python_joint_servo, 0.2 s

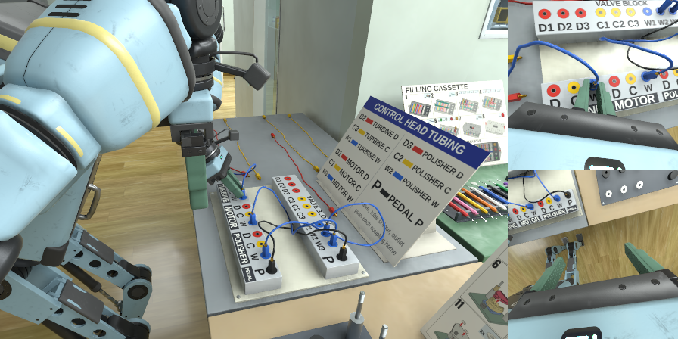R joints 159 85 -96 130 -61 115 -128, 299 -381 311, 0 0 -100, 0 -100 0, 110. L joints 140 -4 -131 122 46 -58 127, 423 -34 60, 57 -20 -80, -34 -94 -1, 14. Torso joints 407. Base. Camera 287 -776 525, 21 86 -47, 97 -23 1
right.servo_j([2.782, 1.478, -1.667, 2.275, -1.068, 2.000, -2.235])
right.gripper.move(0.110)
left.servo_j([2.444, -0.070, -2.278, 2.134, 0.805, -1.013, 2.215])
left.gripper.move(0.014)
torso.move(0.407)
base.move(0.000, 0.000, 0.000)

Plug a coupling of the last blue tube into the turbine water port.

left.gripper.move(0.029)
